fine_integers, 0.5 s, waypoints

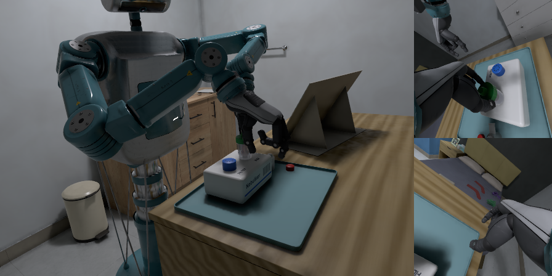R 582 -179 186, 1 13 -99, 99 -10 0, 35, tips 15 13 124, 15 81 125, 7 44 74. L 447 -8 148, 0 1 -100, -56 83 1, 28, tips 15 -17 124, 15 -76 125, 7 -44 64. Base. Camera 783 -710 406, -53 79 -31, 84 53 -8
58200,-17930,18576,-22650,-20428,-1507,3482,1509,1256,12425,1465,8077,12495,658,4400,7369,44716,-784,14790,-9214,29976,178,2807,1544,-1670,12440,1535,-7585,12533,651,-4370,6405,0,0,0

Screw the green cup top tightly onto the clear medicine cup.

58202,-17929,18568,-22653,-20428,-1500,3465,1502,1276,12426,1450,8122,12498,659,4407,7353,44935,-859,14898,2023,31333,55,1324,1713,-4339,11832,1828,-4901,11840,651,-4469,6251,0,14,2
